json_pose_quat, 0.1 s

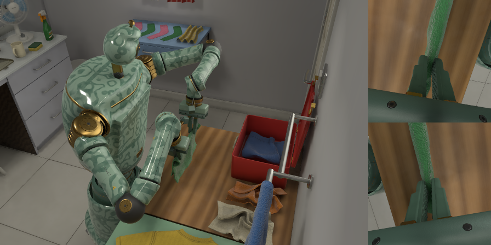R 387 -99 151, 1 31 -95, 100 -2 0, 8. L 392 62 153, -1 -21 -98, -100 2 0, 9. Base. Camera 752 -948 1026, -29 74 -61, 94 34 -4
{"right": {"position": [0.387, -0.099, 0.151], "rotation": [0.108, -0.704, -0.693, -0.111], "gripper": 0.008}, "left": {"position": [0.392, 0.062, 0.153], "rotation": [0.077, 0.695, -0.711, 0.072], "gripper": 0.009}, "base": [0.000, 0.000, 0.000]}

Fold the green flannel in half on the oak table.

{"right": {"gripper": 0.000}, "left": {"rotation": [0.076, 0.695, -0.711, 0.071], "gripper": 0.001}}
